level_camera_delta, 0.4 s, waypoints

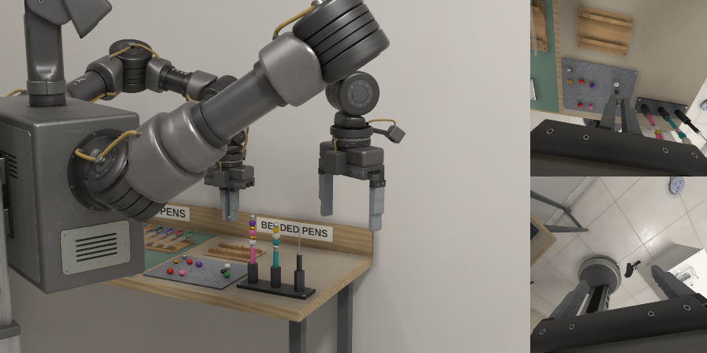R 140 363 1344, 0 100 0, 59 0 -81, 110. L -86 505 1880, 0 100 0, 86 0 -51, 11. Camera 640, 0 21 98, 100 1 0

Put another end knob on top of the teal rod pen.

R500500500500500500500 L577451414500442500497
